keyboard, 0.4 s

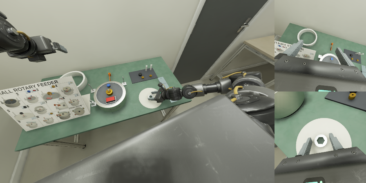R 114 646 390, -63 69 35, 49 0 87, 59. L -386 241 365, -26 67 69, 94 0 35, 110. Base. Camera 1474, 0 83 56, 100 0 0

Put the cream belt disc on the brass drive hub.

R> f6 s1 x40
